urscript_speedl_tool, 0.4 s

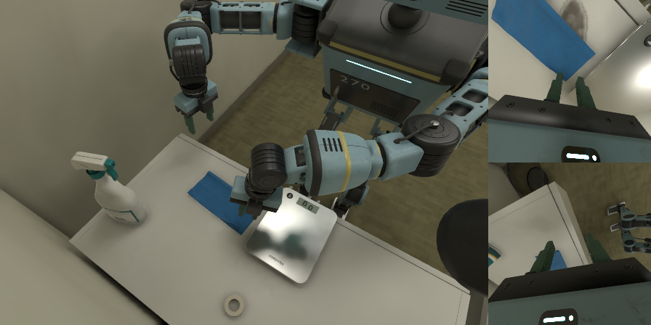R -129 612 573, 0 100 -1, 68 1 73, 60. L 7 668 314, -18 98 -1, 97 17 -17, 26. Camera 1528, 0 82 58, 100 1 0

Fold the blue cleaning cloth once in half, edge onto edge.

speedl(in_tool([0.002, 0.002, -0.001, 0.00, 0.00, 0.00]), a=5) # right
rq_move(116) # right
speedl(in_tool([0.028, 0.000, 0.003, -0.09, -0.10, 0.69]), a=5) # left
rq_move(196) # left
